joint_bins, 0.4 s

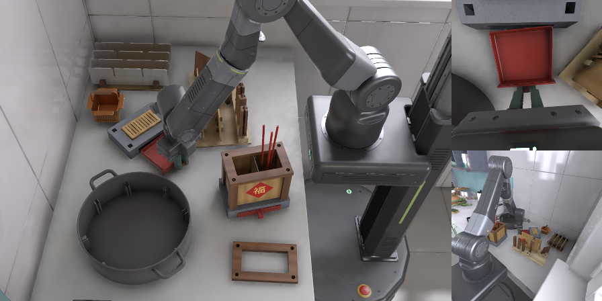R joints -19 49 96 0 35 61, 513 91 819, 0 0 -100, -67 -74 0, 13. Torso joints 469. Camera 393 872 1893, 0 -61 -79, -100 -2 1

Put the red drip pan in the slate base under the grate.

131 129 126 128 129 126 1 128
